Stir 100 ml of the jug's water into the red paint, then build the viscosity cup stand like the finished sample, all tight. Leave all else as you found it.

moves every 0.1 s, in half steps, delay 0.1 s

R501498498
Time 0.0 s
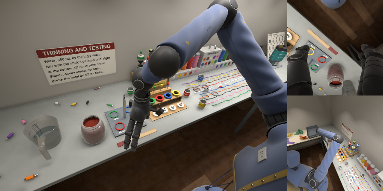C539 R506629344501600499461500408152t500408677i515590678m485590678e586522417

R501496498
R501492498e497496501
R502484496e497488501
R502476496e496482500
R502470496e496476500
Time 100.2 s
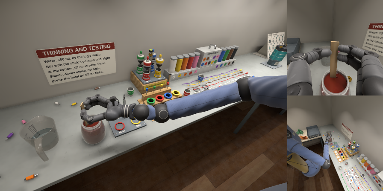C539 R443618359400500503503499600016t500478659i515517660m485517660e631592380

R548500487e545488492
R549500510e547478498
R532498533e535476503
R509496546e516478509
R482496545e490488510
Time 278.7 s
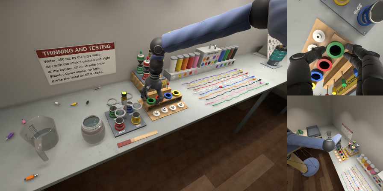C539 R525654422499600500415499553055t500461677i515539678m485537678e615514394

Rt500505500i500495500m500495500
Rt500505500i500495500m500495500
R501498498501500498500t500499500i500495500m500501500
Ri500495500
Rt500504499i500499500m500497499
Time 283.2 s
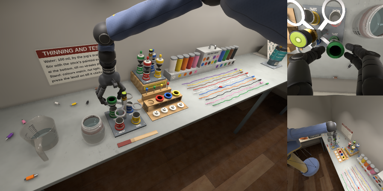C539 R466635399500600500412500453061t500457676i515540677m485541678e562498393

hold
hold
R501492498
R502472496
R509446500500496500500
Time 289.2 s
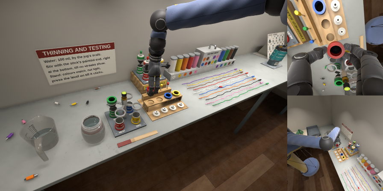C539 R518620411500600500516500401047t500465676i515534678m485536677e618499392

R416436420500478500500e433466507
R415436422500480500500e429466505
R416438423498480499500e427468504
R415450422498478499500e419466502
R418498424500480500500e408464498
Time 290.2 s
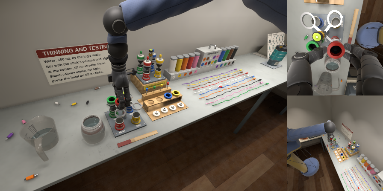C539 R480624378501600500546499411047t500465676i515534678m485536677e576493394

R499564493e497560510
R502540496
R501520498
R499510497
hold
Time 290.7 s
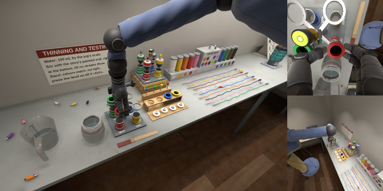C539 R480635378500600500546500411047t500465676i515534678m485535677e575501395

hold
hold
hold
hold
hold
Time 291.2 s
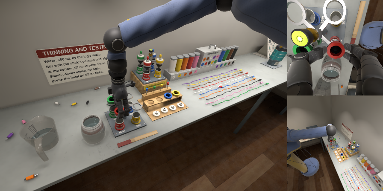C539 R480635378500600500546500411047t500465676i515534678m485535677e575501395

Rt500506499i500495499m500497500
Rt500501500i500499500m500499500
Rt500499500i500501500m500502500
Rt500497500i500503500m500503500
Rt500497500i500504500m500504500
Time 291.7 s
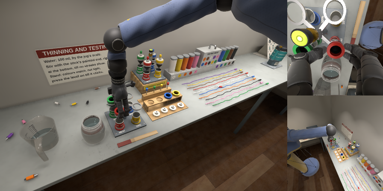C539 R480635378500600500546500411051t500463676i515536678m485537677e575502395

Rt500494500i500506500m500505500
Rm500503500
hold
hold
hold
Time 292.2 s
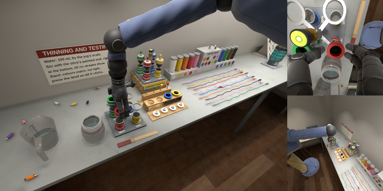C539 R480635378500600500546500411061t500457676i515541678m485541677e575502395

Rm500501501
R499496497
R501482498
R501460498
R506432501
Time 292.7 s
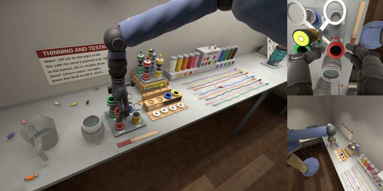C539 R480632378500600500546500411062t500457676i515541678m485542678e576500395

R519404508500502500500e537452495
R533392523500506500500e554446493
R550394538500510500500
R567428552501514498500
R581472564501516498500
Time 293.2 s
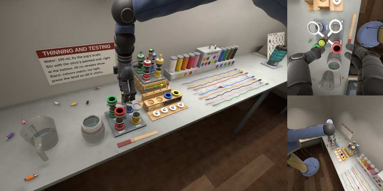C539 R490608386499600501540501408062t500457676i515541678m485542678e593488393

R587518567499516497500e582522499
R584550568498516499500e575536500
R584558568500518500500e572538498
R588552568503518499500e574536494
R593542568503518499500e575534491
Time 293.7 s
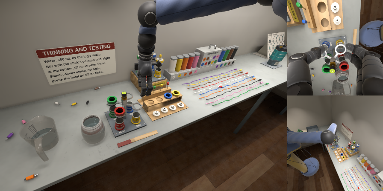C539 R513619405500600500525500403062t500457676i515541678m485542678e614496393

R592538570502518501500e572534489
R593536573500518500500
R593538573501518498500
R593538573503518499500
R593538573503518499500e551528486
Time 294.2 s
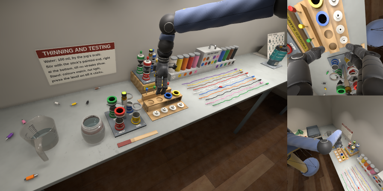C539 R538630425500600499509499400062t500457676i515541678m485542678e632504389

R587538570502518501500e538522489
R579540563502516501500e530522491
R560538544503512499500e516518495
R530534521e502524501
R505522503e496524503
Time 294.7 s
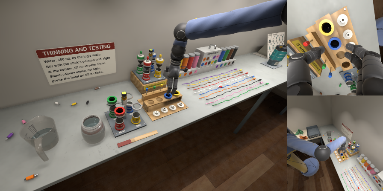C539 R556641439500600500497500400062t500457676i515541678m485542678e640509387

R497512496e494524503
R498504495500500500500e499518502
hold
hold
hold
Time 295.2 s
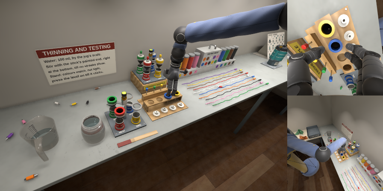C539 R556643439500600500497500400062t500457676i515541678m485542678e640512387

R499510497
R497524496
R498538495
R497540496
R500530496
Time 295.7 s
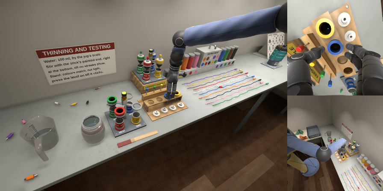C539 R556651439500600500497500400062t500457676i515541678m485542678e637515388

R501516498
R502508496
R500504496
hold
hold
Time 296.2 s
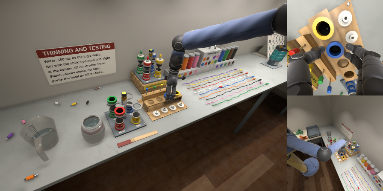C539 R556654439500600499497499400062t500457676i515541678m485541678e637516388

hold
Rt500505500i500495500m500495500
hold
Rt500505500i500495500
Rt500505500i500495500
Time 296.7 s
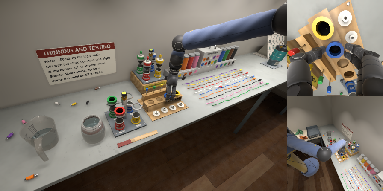C539 R556654438500600499497499400055t500461677i515537678m485540678e637516388

Rt500505500i500495500m500495500
Rt500499500i500495500m500500501
Rt500502500i500499500m500499500
Rt500507498i500496499m500495499
Rt500512497i500493498m500492499
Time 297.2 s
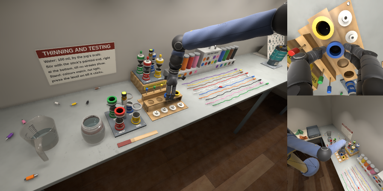C539 R556654439500600499497499400052t500463677i515534678m485540678e637516388

Rt500513497i500491498m500491499
R502486496i500490498
R500462496i500489498
R490428493503498499500t500512497e506476497
R475402487503492499500e504466497
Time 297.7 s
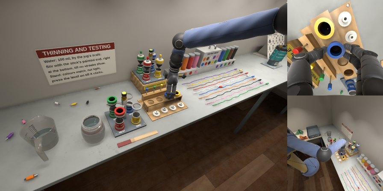C539 R555647439500600500497500400047t500465676i515535678m485536677e639514387

R445404475501482498500e478466506
R413430464499472497500e439472520
R387452457499464497500e418474526
R379462455498462499500e412476525
R382464453498462499500e411480522
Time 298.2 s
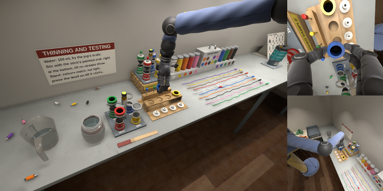C539 R532630430500600501523501403047t500465676i515535678m485536677e625505391

R385462452500462500500e408478519
R385460452500462500500e403476516
R382458453500462500500e400476512
R382470453500462500500e395482509
R384490453500462500500e394490507
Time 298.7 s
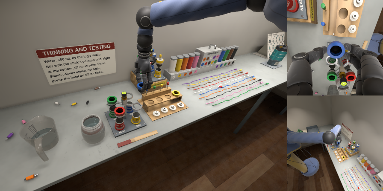C539 R501621419501600501555500417047t500465676i515535678m485536677e600498395

R406520463499470502500e409510505
R444554477499482502500e436528504
R481566490499492502500
R496550495
R502528496
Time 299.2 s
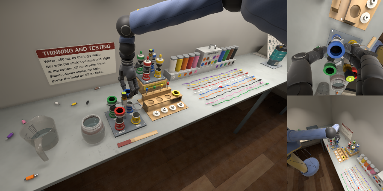C539 R487633414500600500568499427047t500465676i515535678m485536677e585503396

R502512496502500501500
R500506496
hold
hold
hold
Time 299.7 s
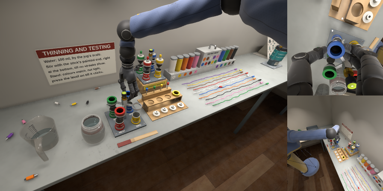C539 R487635414500600500568500427047t500465676i515535678m485536677e584504396

hold
hold
Rt500510498i500489498
Rt500504499i500495499m500498500
Rt500499500i500501500m500501500
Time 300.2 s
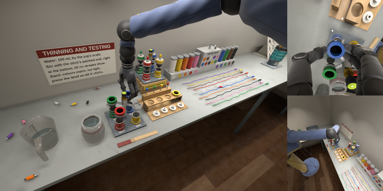C539 R487635414500600500568500427048t500465676i515535678m485536677e584504396

R502500496t500498500i500502500m500502500
Rt500498500i500503500m500503500
Rt500497500i500504500m500504500
Rt500494500i500505500m500504500
hold
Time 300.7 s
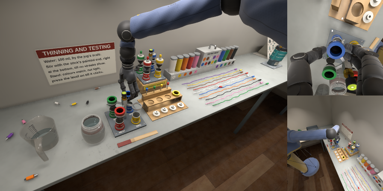C539 R487636414500600500568500427057t500461676i515539678m485540677e584504396

hold
hold
R499496497m500501501
hold
hold
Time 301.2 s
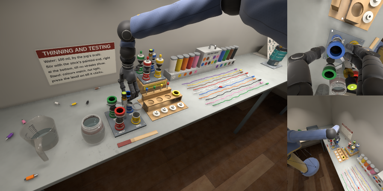C539 R487635414500600500568500427062t500457676i515541678m485542678e584504396

R502480496
R505458498
R537458511500506500500
R580476529500514500500
R610494541500520500500e595508497
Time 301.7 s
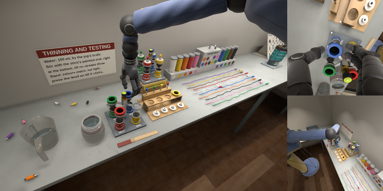C539 R496629417500600501564500423062t500457676i515541678m485542678e594502396

R617506545500522500500e597510493
R615512544500520500500e592514490
R613512543500520500500e584516488
R613510543501520498500
R613510543501520498500
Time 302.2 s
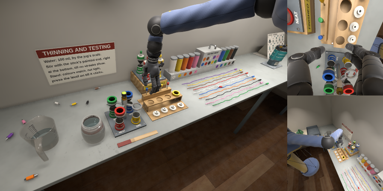C539 R526632429500600500549500413062t500457676i515541678m485542678e620505393

R616512542500520500500
R615512544500520500500
R615510544501522498500e569514478
R613510543501522498500e560510478
R605512541501520498500
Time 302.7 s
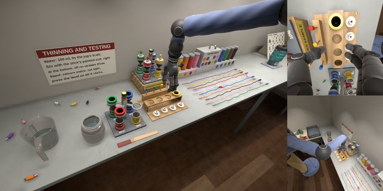C539 R557636441500600500531500405062t500457676i515541678m485542678e641509386

R598518537501516498500
R566522524501512498500
R529526509
R503518499
R497512496
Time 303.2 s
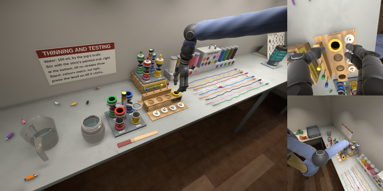C539 R571643447500600500522500403062t500457676i515541678m485542678e647513384

R497502496502500501500
R500498496
hold
hold
R499508497
